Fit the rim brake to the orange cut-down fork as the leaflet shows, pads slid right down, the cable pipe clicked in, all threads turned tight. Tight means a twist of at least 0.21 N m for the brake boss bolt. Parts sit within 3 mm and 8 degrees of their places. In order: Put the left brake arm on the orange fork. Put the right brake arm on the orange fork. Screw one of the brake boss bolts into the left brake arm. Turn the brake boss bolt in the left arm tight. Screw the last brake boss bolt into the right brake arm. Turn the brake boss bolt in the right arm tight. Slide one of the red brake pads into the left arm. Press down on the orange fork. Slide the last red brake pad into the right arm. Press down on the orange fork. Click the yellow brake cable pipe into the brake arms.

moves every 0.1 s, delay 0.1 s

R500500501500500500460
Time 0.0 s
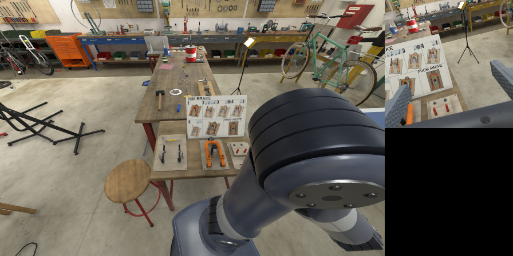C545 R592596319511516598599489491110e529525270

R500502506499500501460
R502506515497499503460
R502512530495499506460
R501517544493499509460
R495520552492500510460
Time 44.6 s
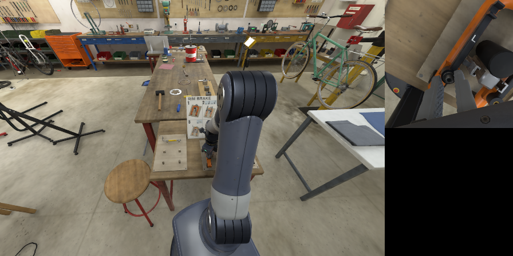C545 R524661356500600501551499586018e526533308

R500499500499444500500
R500499500500444501500
R501500500500444501500
R501500500500444500500
R500500499500445500500
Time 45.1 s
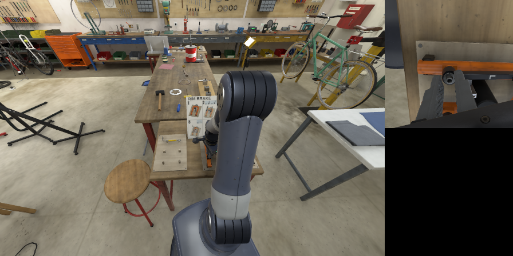C545 R524661356500600500453500588018e526533308

R500499499500444501500
R500499500500445501500
R501500500500446500500
R501500500500445500500
R500500499500445500500
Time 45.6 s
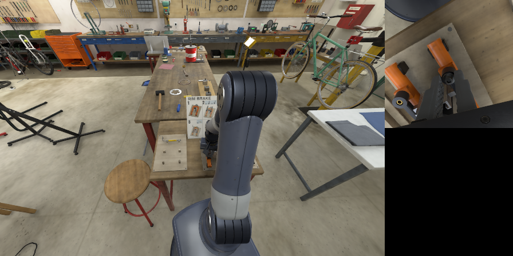C545 R524661356500600500400500504018e526533308

R500500499500444500500
R500500500500445500500
R500499500500445500500
R500499499500445500500
R501500499500445500500
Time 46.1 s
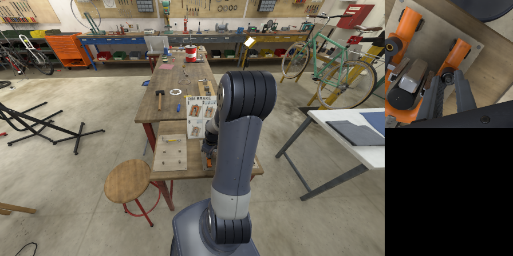C545 R524661356500600500445501416018e526533308

R501500500500445500500
R500500500500445500500
R500499500500445501500
R500500499500444501500
R501500499500445500500
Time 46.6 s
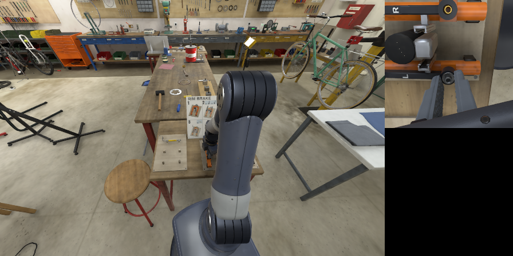C545 R524661356500600500545500410018e526533308

R501500499500444500500
R500499500500449500500
R500499500500467500500
hold
hold
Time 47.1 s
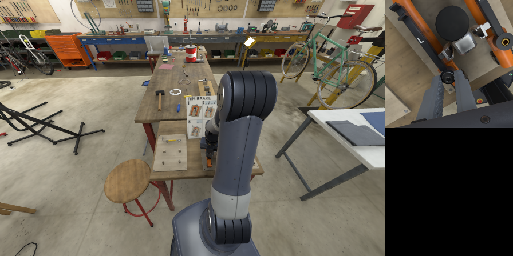C545 R524661356500600500598500479018e526533308

R500500500500500500500
R500500500500500500482
hold
hold
hold
R501500500500504500500
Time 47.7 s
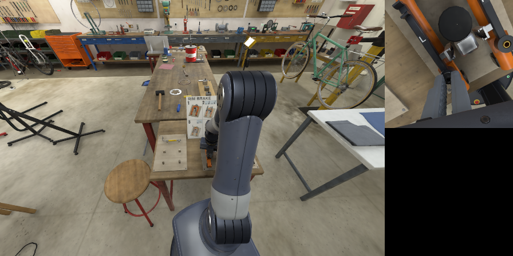C545 R524661356500600500598500480009e526533308

R501500500500523500500
R501500500500543500500
R501500499500553500500
R501500499500556499500
R501500499500556499500
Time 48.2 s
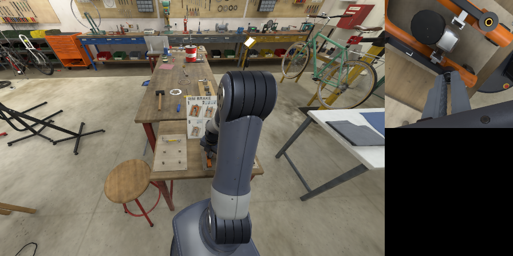C545 R524661356500600500574500433009e526533308

R501500499500556499500
R501500499500555500500
R501500499500555500500
R501500499500556500500
R501500498499556500500
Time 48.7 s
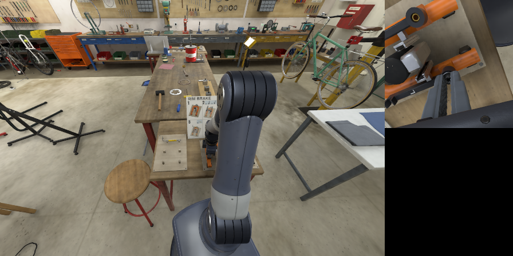C545 R524661356500600501480501402009e526533308

R501500498499556500500
R501500498499556499500
R501500498499556499500
R501500498500554500500
R501500498500555500500
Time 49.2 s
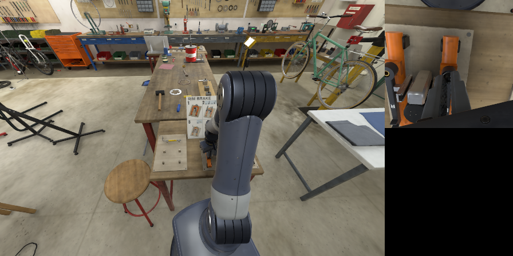C545 R524661356500600500405501468009e526533308

R501500498500555500500
R500500498499555500500
R500500498499556500500
R500500498500556500500
R500500498500556500500
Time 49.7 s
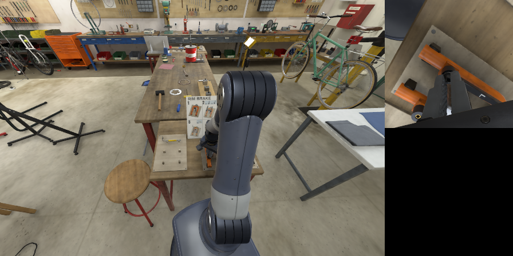C545 R524661356500600500424500565009e526533308

R500500498500554500500
R500500498500554500500
R500500498500555500500
R500500499500555500500
R500500499500556500500
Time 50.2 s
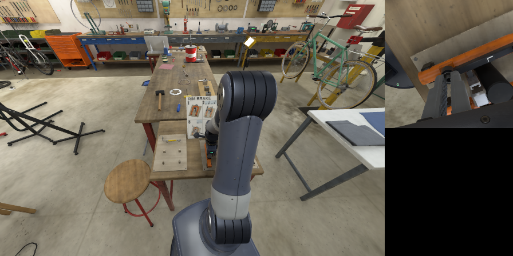C545 R524661356500600501517499599009e526533308

R500500499500555500500
R500500499500556500500
R500500499500551500510
R500500499500532500509
R500501499500511500500
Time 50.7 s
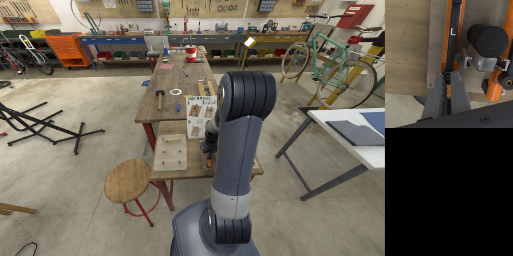C545 R524661356500600500593500537010e526533308

hold
R500499500500496500500
R500499500500477500500
R500499500500456500500
R501500500500446500500
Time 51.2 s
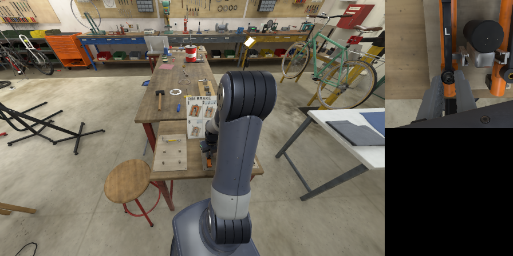C545 R524661356500600500591500540018e526533308

R501500500500444500500
R500500499500444501500
R500499499500445501500
R501499500500445500500
R501500500500444500500
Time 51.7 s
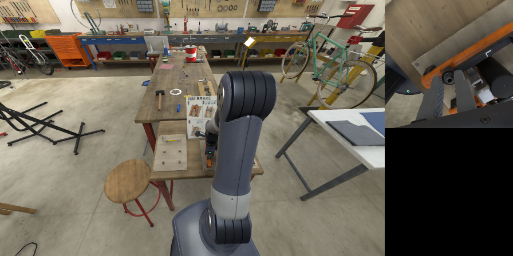C545 R524661356500600500512500599018e526533308

R500500500500444500500
R500500499500444500500
R500499499500444500500
R500499500500444500500
R500500500499444500500
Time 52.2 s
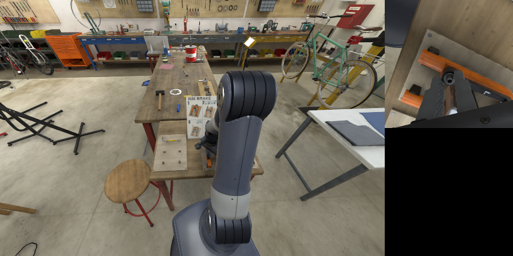C545 R524661356500600501420500560018e526533308

R501500500499443500500
R501500500500444501500
R500500499500445501500
R500500499500444500500
R500499500500445500500
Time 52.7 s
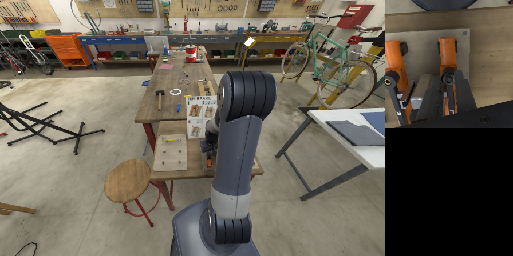C545 R524661356500600500408500461018e526533308

R500499500500444500500
R501500500500444500500
R501500499500443500500
R500500499500444501500
R500499500500444501500
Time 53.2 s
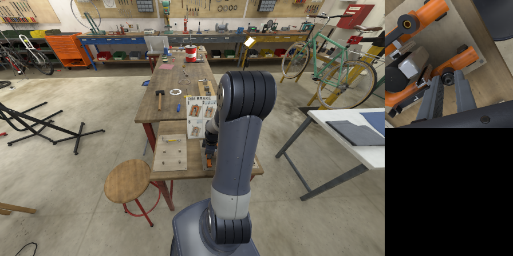C545 R524661356501600500487500401018e526533308

R501500500500448500500
R501500500500468500500
R500500499500489500500
hold
hold
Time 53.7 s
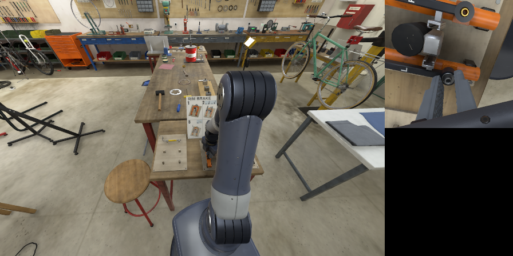C545 R524661356500600500555500417018e526534308

R500499500500500500482
hold
hold
hold
R501500499500504500500
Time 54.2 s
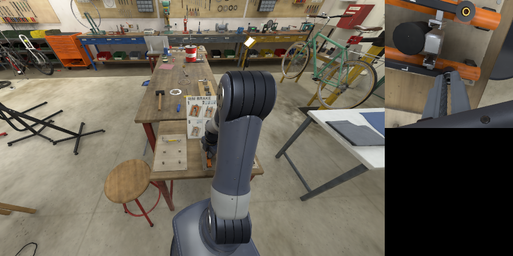C545 R524661356500600500555500417008e526533308

R501501499500524500500
R501501499500544500500
R501502499500553500500
R501503499500556500500
R501503499500557500500
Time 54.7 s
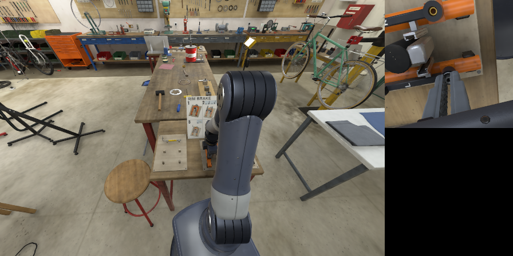C545 R524661356500600500505500400008e526533308

R501504499500557500500
R501504498500556500500
R501505498499555500500
R501506498499556500500
R501506498499557500500
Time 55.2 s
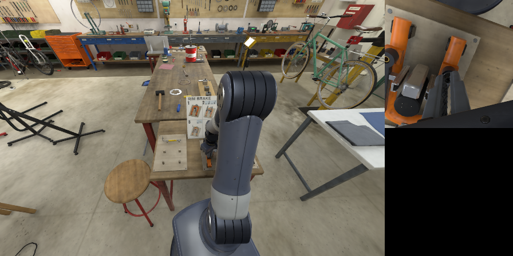C545 R524661357500600501416501446008e526533308

R501507498499556500500
R501507498499556500500
R500508498499557500500
R500509498499557500500
R500509498499557500500
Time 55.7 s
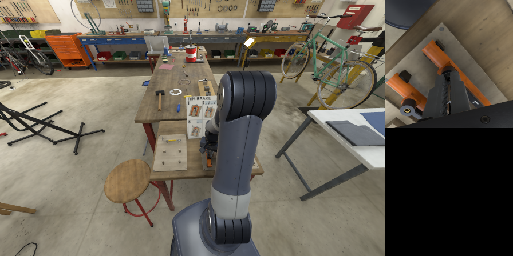C545 R524661357500600501411500545008e526534309

R500510498499557500500
R500511498499558500500
R500511498499557500500
R500511498499551500500
R500511498499546500500
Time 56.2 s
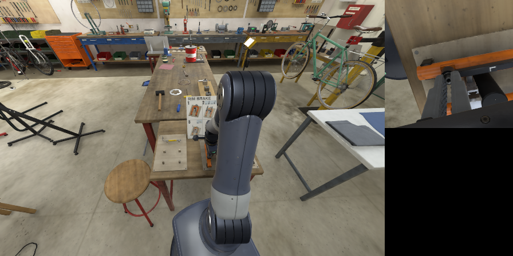C545 R524661357500600501494499600009e526534309

R500511498499543500500
R500511498499544500500
R500511498499544500500
R501511498499544500500
R501511498499543500500
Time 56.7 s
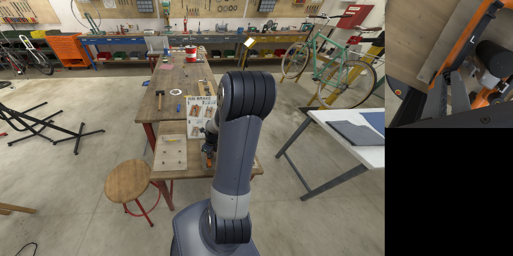C545 R524661357500600501568499573009e526534309

R501510498499540499500
R500505498499525499500
R500501498499510500513
R500499499
hold
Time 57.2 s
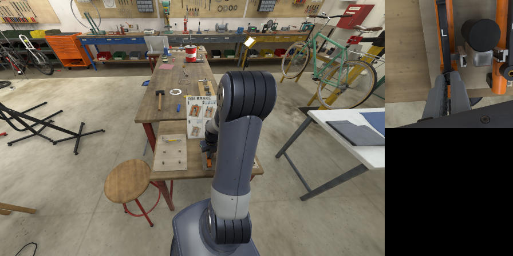C545 R524661356500600501596500527008e526533308

hold
hold
hold
R501495500500492500500
R501489500500483500500
R501484500500473500500
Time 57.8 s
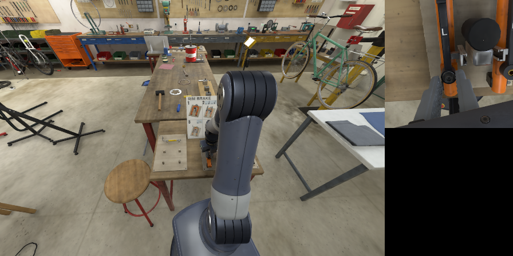C545 R524660356500600500595500531021e526533307

R505482502500465500500
R519485509500466500500
R534490516500469501500
R542496520500471501500
R546499522500469500500
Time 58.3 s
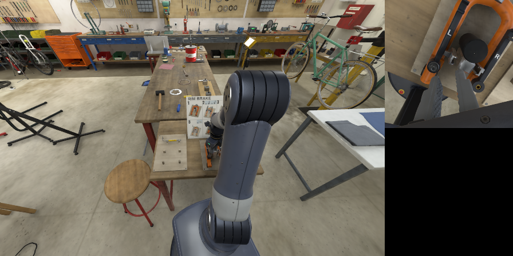C545 R532653360500600500564500577021e529531304

R546500522500467500500
R545500522500465500500
R546500522500463500500
R546500522500462500500
R546501522501462499500
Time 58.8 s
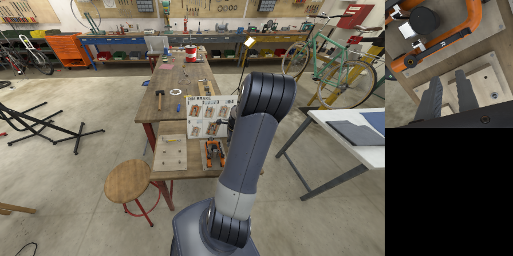C545 R557652372499600499506501600021e540537313

R546502523502463499500
R542507521501464500500
R536514517500464500500
R525523511500462500500
R512527506500462500500
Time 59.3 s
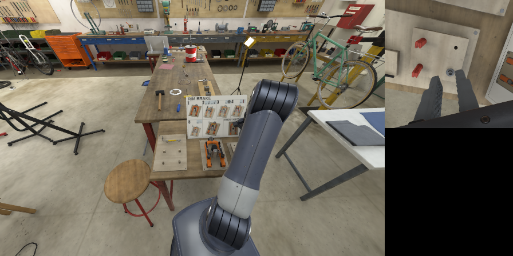C545 R580655383499600500441500581021e552546323

R504526502501469499500
R500520500501478499500
R499511498500489500500
hold
hold
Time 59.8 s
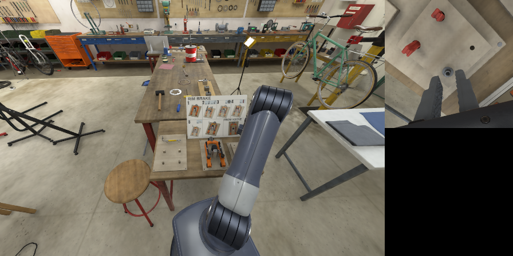C545 R583667385500600500410500544021e556553329

hold
hold
hold
R499499499
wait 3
R500505499501500500500
R501510499
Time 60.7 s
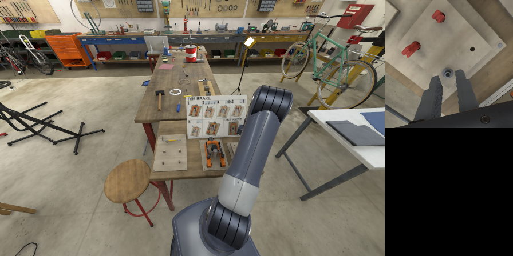C545 R583667385500600500410500544021e555552328

R501512499
R501510500
R500506499
hold
hold
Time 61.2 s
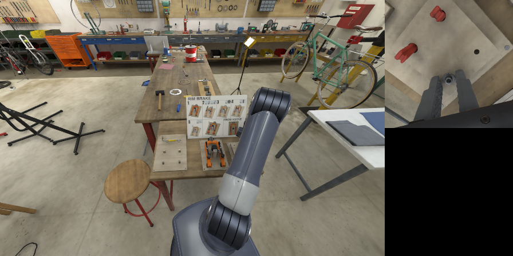C545 R583672385500600500410500544021e557555330

R500499500500500499479
hold
hold
hold
hold
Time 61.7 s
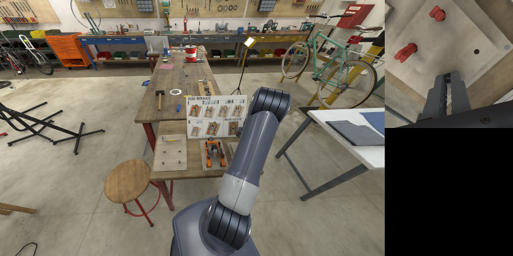C545 R583672385501600500410500544009e557555330

hold
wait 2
R499490499500492500500
R499480499500482500500
R499472499500472500500
R497468497500463500500
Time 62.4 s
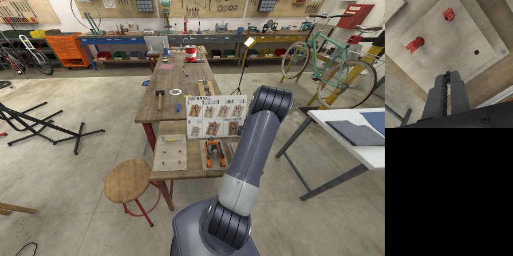C545 R583666385501600500404501527009e556553329

R492468494500458500500
R486471490500456500500
R481478487501453500500
R478485484501452499500
R475492482500451499500
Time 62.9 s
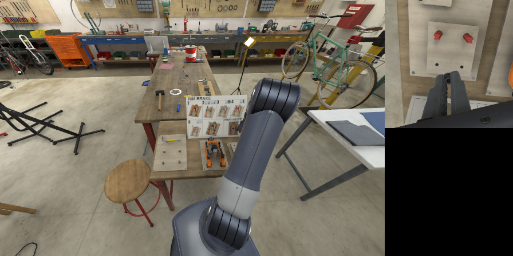C545 R576652380501600502415502448009e549543319

R474496481500451500500
R474499481499450500500
R474499481499450500500
R473499481499449500500
R475499481500451500500
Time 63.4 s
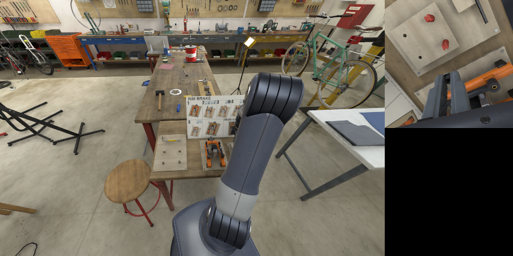C545 R562650370501600501491501400009e542536311

R473500480500450500500
R473500481500451500500
R474503481499453500500
R477506483499457501500
R485509489499466501500
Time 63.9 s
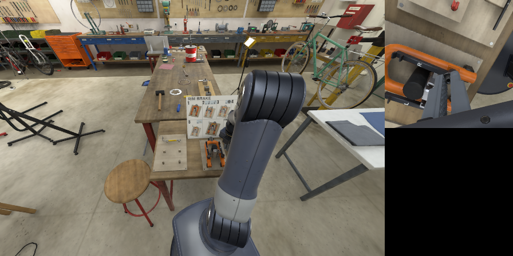C545 R548652360501600501574500432009e535532304

R493510495500477500500
R498507498500488500500
hold
hold
hold
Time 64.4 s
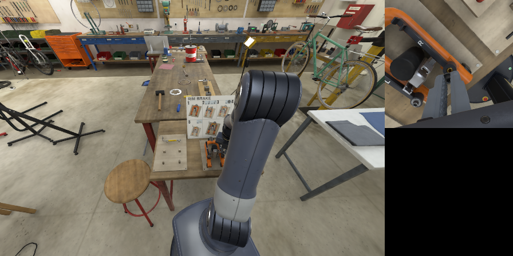C545 R545655358500600500590500457009e534532305

R500500500
hold
R501501500
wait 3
R500504498
R500509497
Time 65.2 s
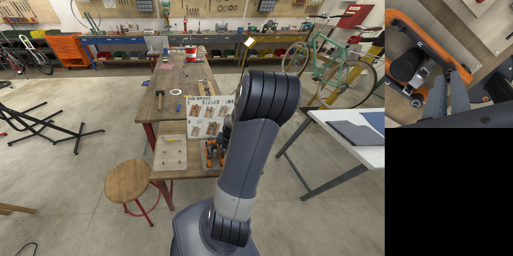C545 R545655358500600500590500457009e534532305

R500510498
R500508499
R500507499
R500507499
hold
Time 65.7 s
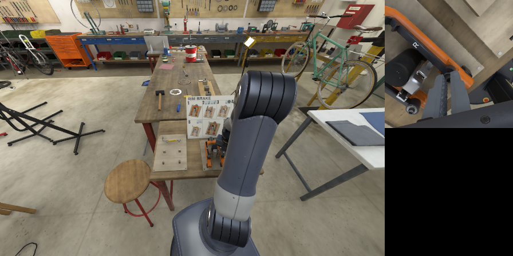C545 R545660357500600500590500457009e535534308

hold
hold
R500501500500523500500
R500501500500546500500
R500501500500555500500
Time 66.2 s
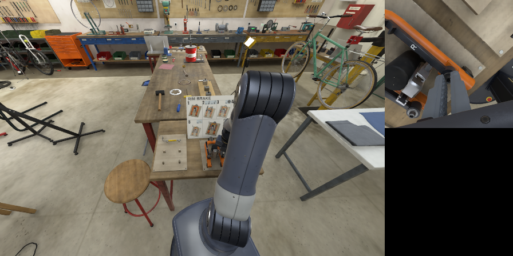C545 R545661357500600500584500445009e535534309

R500501500500555500500
R500501499500555500500
R500501499500556500500
R501501499500555500500
R501501499499556500500
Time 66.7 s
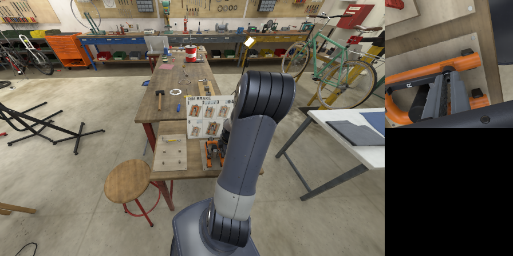C545 R545661358500600501497501400009e535534309

R501501499499555500500
R500501499499557500500
R500501499500555500500
R500501498500555500500
R500501498499555500500
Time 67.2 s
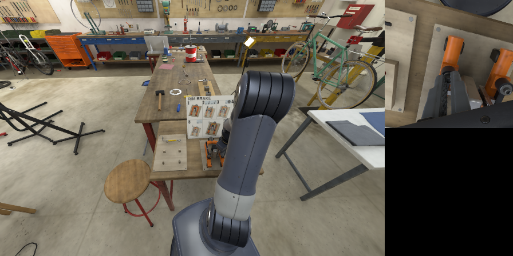C545 R545661358500600501412500452009e535534309

R500501498499556500500
R500502498499556500500
R500502498500556500500
R500502498500557500500
R499502498499556500500
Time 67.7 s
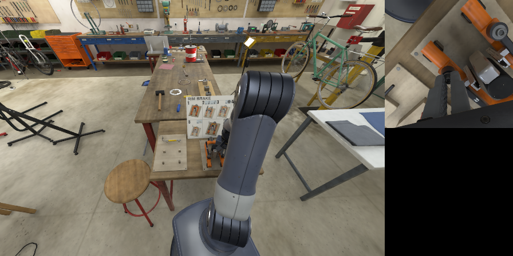C545 R545661358500600501414500551009e535534309

R499502498499555500500
R499502498500556500500
R499502499500556501500
R499502499500556501500
R499502499500555500500
